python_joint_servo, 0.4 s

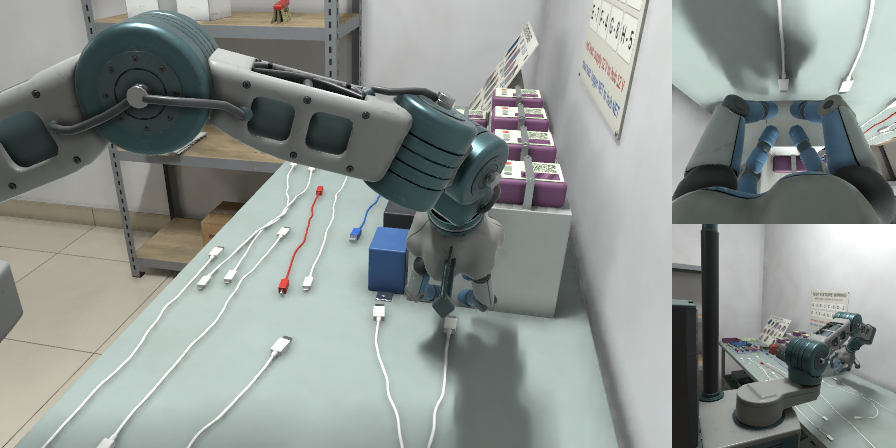R joints -7 -13 62 55 -45 43 -80, 673 381 875, -2 54 -84, -73 57 38, 29, tips 0 -24 158, 24 0 158, 0 24 158, -24 0 158. Torso joints 575. Base. Camera 731 -289 1276, -28 86 -44, 95 31 -1
arm.servo_j([-0.115, -0.233, 1.074, 0.957, -0.779, 0.746, -1.401])
arm.gripper.move(0.029)
arm.move_thumb(0.000, -0.024, 0.158)
arm.move_index(0.024, 0.000, 0.158)
arm.move_middle(0.000, 0.024, 0.158)
arm.move_ring(-0.024, 0.000, 0.158)
torso.move(0.575)
base.move(0.000, 0.000, 0.000)

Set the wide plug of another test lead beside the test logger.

arm.servo_j([-0.088, -0.278, 1.064, 1.027, -0.710, 0.681, -1.478])
arm.gripper.move(0.028)
